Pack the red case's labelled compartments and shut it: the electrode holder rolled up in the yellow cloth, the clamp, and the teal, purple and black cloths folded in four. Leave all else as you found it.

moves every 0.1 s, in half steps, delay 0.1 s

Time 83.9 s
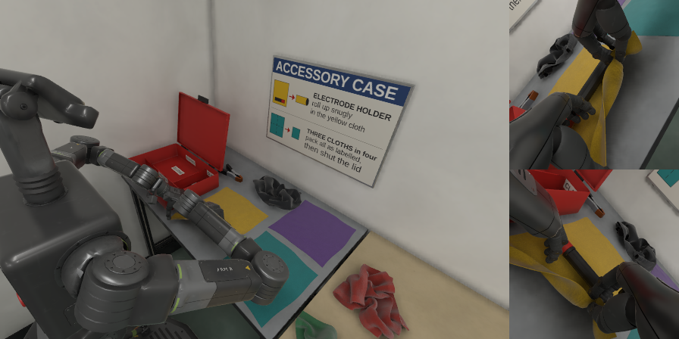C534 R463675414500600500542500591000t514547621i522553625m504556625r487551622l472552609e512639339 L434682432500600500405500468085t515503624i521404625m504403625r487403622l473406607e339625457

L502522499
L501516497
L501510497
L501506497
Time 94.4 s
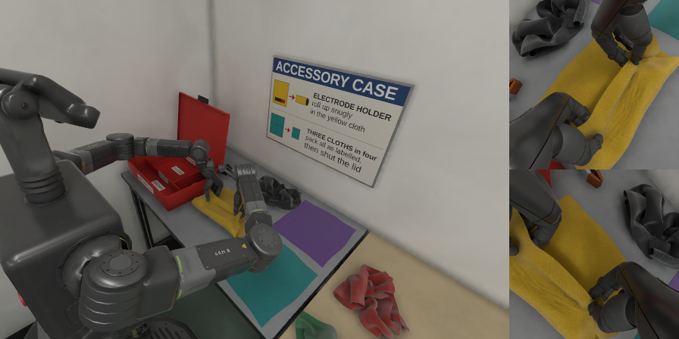C534 R487678435468588466538545581000t514548621i522553625m504557625r487550622l472552609e508630354 L457677454469588464418456464000t516456621i520442625m503446624r487449622l473447609e373621461

hold
hold
Rt506526485 L501498497m501503499
Rt504516492i498490495m500495497r500506501l499506501 Lt500496498i500507497m501498500r500495500l499495501
Rt502492502i500507500m500508500r500515501l498514501 Lt499512502i501493500m500487501r500489500l498485501
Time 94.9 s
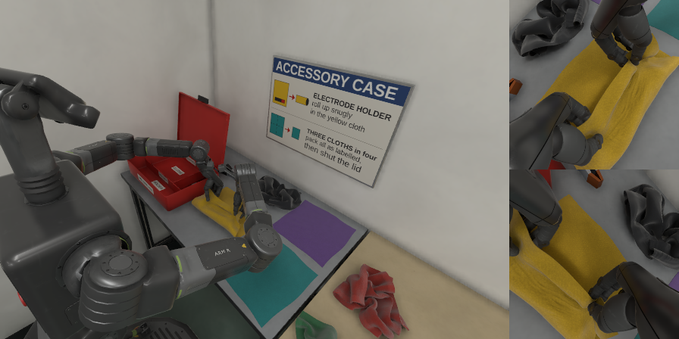C534 R487678435469588466538545581000t514548621i522554625m504557625r487551622l472553610e507630354 L457677454469588464418456464000t516456621i520442625m504445624r487448622l472446609e373621461

Rt501471504i500517501m500513500r499524500l499524500 Lt499525503i501482500m500484501r500478501l500478500
Rt502467504i500522500m500518500r501518499l501520499 Lt499527503i501480501m500485501r500484500
Rt501473502i499518500r501510499 Lt499518501i500487500m500488500l501490499
Rt500490500i499509500m500507500r501506499l502506499 Lm500493500r500492499l501494499
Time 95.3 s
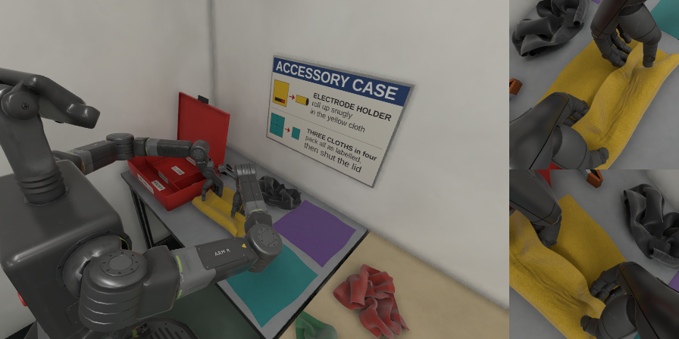C534 R487678435469588465538545581036t515522624i522572625m504573625r487572622l471575610e507630354 L457677454469588464418456464038t515479624i521425626m504428625r487429622l472425610e373621461

Ri500502500r500504500l501503500 Lt500502500
Rt500501500
Ll500499500
hold
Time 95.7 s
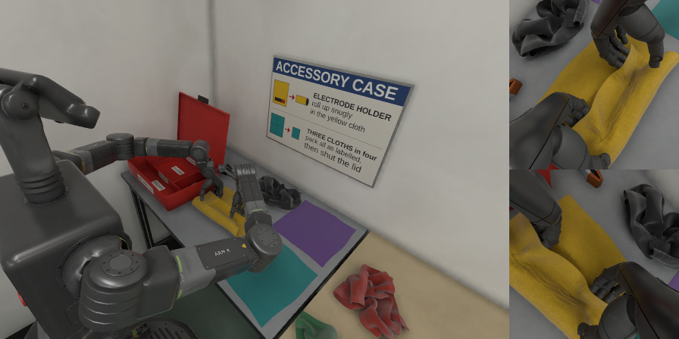C534 R487678435469588465538545581046t515516624i521577625m504577625r488577622l473580609e507630354 L457677454469588464418456464045t515484624i521423625m504423625r487423622l473421609e373621461

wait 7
R501498497
R507498500 L500498504
R515500502499500498500 L504498511
R521496508 L508496516
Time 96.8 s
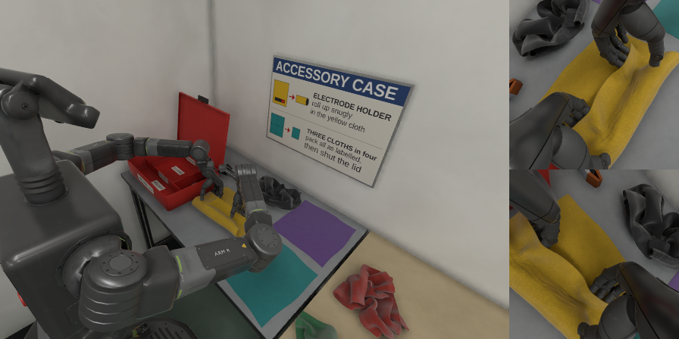C534 R488678435469588465538545581045t515517624i521577625m504577625r488577622l473580609e507630354 L457677455469588464418456464045t515483624i521423625m504423625r487422622l473420609e373621461

R522494513 L511492519502500499500
R521486515502500499500 L512488521
R522480513505498497500 L511484519502502496500
R519472508507496496500 L509478515504504495500
